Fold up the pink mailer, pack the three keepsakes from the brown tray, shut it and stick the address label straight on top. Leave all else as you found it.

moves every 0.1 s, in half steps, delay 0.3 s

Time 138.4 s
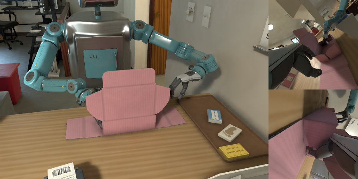C528 R464641431515560421599498517000t517546623i523557624m504557625e371618496 L547620461463590476575544549048t515485625i521422626m504422626e572593551

R494510500495498490500 L516522502495500509500t500495499i500506499m500504499e497508501
R496510500497498492500 L518522503495500509500t500498500i500501500m500501500
L518522503495500509500t500493498i500504499m500502499
L518520503495500509500t500501500i500498500m500499500
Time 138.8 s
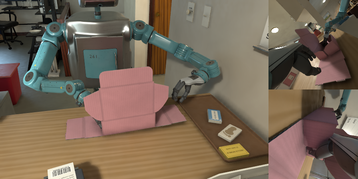C528 R464641431518560422598492516000t517546623i523557624m504557625e369619497 L551624462457586471572551547038t515481625i521427626m504427625e571596551

L519520501495500509500
L517520500495500509500
L515518501495500509500
L510514502
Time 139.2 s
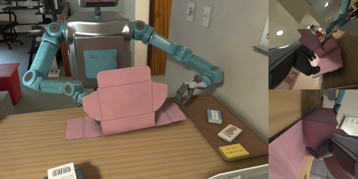C528 R464641431520560422598489517000t517546623i523557624m504557625e368619497 L555628462452581468568558545032t515476624i521430625m504429625e570598551

L504506500499500502500
hold
hold
L493526497
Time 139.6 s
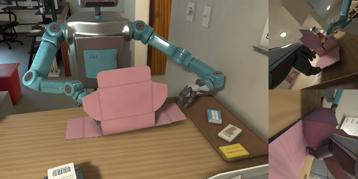C528 R464641431520560422598489517000t517546623i523557624m504557625e368619497 L557631463448578465565563543035t515478624i521428625m504428625e568601548

L483548494499502502500
L467542492
L455520489
L449498487
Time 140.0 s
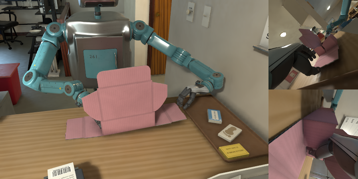C528 R464641431520560422598489517000t517546623i523557624m504557625e368619497 L556634462447578465565563543035t515478624i521428625m504428625e567602548

R500510500494500500500 L450480485501500498500e509496516
R500510500493500506500 L456460487505500493500e518480515
R502510501492500510500 L457448490509500486500e519472512
R504512501493498512500 L454446487512500481500e516466502
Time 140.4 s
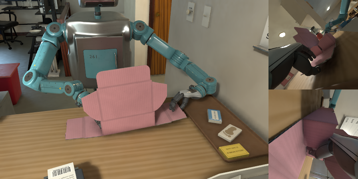C528 R464641431520560422598489517000t517546623i523557624m504557625e368619497 L547637460447577465565563542036t515479624i521428625m504428625e565606548

R504512501492498514500 L448450485515500478500t501499500
R504512501494500517500 L444458483516500476500
R506514502494500515500 L441464482516500474500t501497500
L435474480519500473500
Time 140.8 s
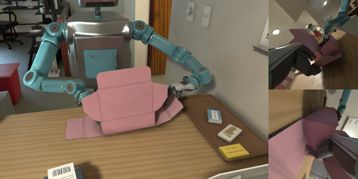C528 R464641431516559421598497517000t517546623i523557624m504557625e369619496 L537627458456585471571553546036t515480624i521428625m504428625e569600550

Rm501491495 L433480479520500471500t501496499
L432488481520500471500t501496499
L446492484516498474500
L506484502505498493500t501496500
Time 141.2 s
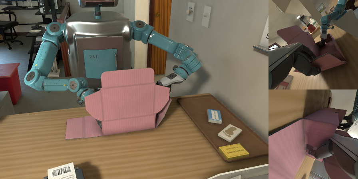C528 R465641431511559420598505517000t518546623i523558624m504556624e372618495 L525620454474595483580531552037t515480625i521428625m504428625e569593543

L567474521490500515500
L603476533482500525500e539500572
L607484534481500527500t500499500e533500570
L605496533480502524500
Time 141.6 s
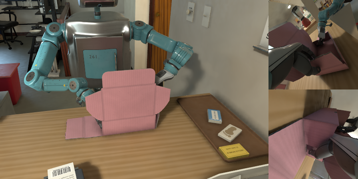C528 R464641431511559420598504517000t518546623i523558624m504556624e372618495 L521617454485598490582518554034t516477624i521428625m504428625e566589535

L603512533481502523500t499502500
L597532531481500521500
L586550528482500519500
L558568522485502518500t500501500
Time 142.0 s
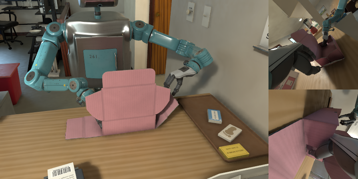C528 R465641431511559420598505517000t518546623i523558624m504556624e372618495 L543614461467591476577541549033t516476624i521428625m504428625e573589549

L528580511486502514500t500501500
L494576500489500511500
L469560492490500509500e484532496
L453540489491502507500e489526502
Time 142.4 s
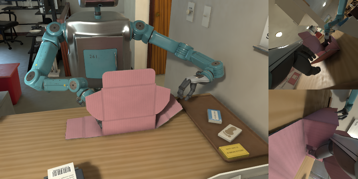C528 R465641431511559420598505517000t518546623i523558624m504556624e372618495 L558625466454582465570558542035t515478624i521428625m504428625e572595554

L446520486492502505500
L444496485492500503500
L447474486492500503500
L449464489492500503500
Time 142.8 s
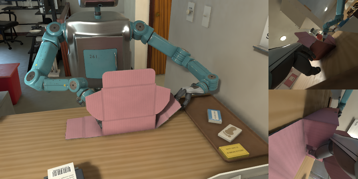C528 R465641431511559420598505517000t518546623i523558624m504556624e372618495 L551636464448575459566565537035t515478624i521428625m504428625e569603553

L449462487493502502500
L448470485492508499500m500501500
L447478482492514499500m500501501
L443488481493518497500e486502465
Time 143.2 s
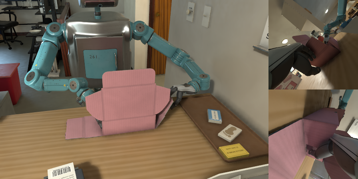C528 R465641431511559420598505517000t518546623i523558624m504556624e372618495 L539630461447572455565569533035t515478624i521428625m504428625e568605556

L443492481491520495500m500499501e483498459
L448498480492522488500m500499500
L453504482493522485500
L460512483491522477500i500496501
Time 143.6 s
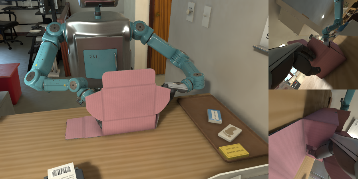C528 R465641431511559420598505517000t518546623i523558624m504556624e372618495 L528626458443570457569569522034t515478624i521429625m504429626e566606551

L464520482491518473500i500493502
L474522479491508469500i501491503
L486520480491498467500i501493502
L496518481492492465500
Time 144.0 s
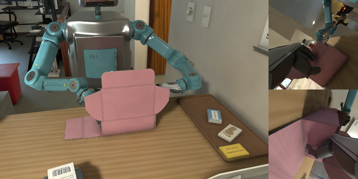C528 R464641431511558419598505517000t518546623i523558624m504556624e372618495 L519626455446575461580560506032t515478624i521433624m504428626e563605542

L498516482492488465500
L497514486494486466500i500503500
L494516493498484467500i500504499
L493520497501484468500i500506499
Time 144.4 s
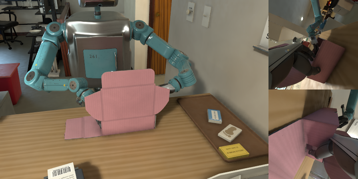C528 R464641431511558419598505517000t518546623i523558624m504556624e372618495 L517630450466583455592540503038t515478624i522423626m504428626e562602539

L494524498503484469500i500506499e511478498
L496528499503488475500e506484496
L500534500502492484500i500504500
L500538500502494488500
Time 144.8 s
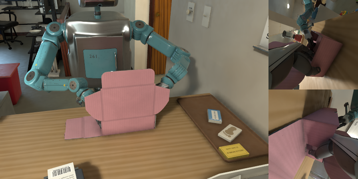C528 R464641431511558419598505517000t518546623i523558624m504556624e372618495 L516633449491587452598517514036t515478624i521426626m504428626e565599540

L502538501504494489500i500504500
L502526501
Rt500530482m501492496
hold
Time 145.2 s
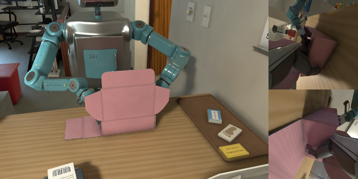C528 R464641431511558419598505517000t518546623i523558624m504556624e372618495 L516640449505588453598505520035t515478624i521428626m504428626e565597539

Li500501499
L501502498498500499500t500498500i500502499m500504499
L501500496494500498500t500496500i500501500m500506500
L504498495493500497500t500496500i500499500
L505496493490500498500t500496500m500505500
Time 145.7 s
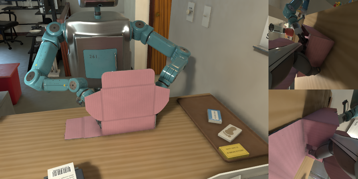C528 R464641431511558419598505517000t518546623i523558624m505556624e372618495 L516642449507588454598503521034t515478624i521429626m504428626e565598539

L505494493488502498500t500496500m500500499
L503494493488502498500t500496500
L503496493488500498500t500496500
L503498493488500498500t500496500i500499500
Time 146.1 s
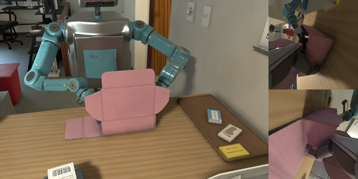C528 R464641431511558419598505517000t518546623i523558624m505556624e372618495 L517641449508586449598503520029t515474624i521428625m504432626e565598540

L503498493488502498500t500495499i500504500m500502500
L503498493488500498500t501482494i499513497m500507498
L504498495486500497500t503470487i499522494m500512496
L501498496486500497500t503468485i499522493m501512496
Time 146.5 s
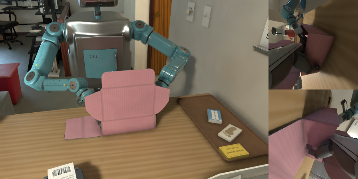C528 R464641431511558419598505517000t518546623i523558624m505556624e372618495 L517640447509581442598503519026t515471624i521427625m504431625e566599542

L501498496488500498500t503469485i499521493m501511496
L501498496492500499500i499521493m501511496
R501512503 L500498496494498498500t502470486
hold
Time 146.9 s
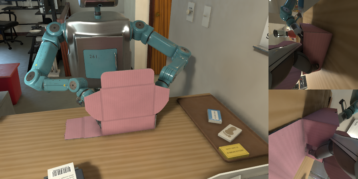C528 R464641431511558419598505517000t518546623i523558624m505556624e372618495 L518639446511575434598502519017t516466623i521432624m504435624e567599544

L497500497499498497500t502470486i500517494m500510496
L494500498498500499500i500512496m500508497
Lt503472486
Lm500508497
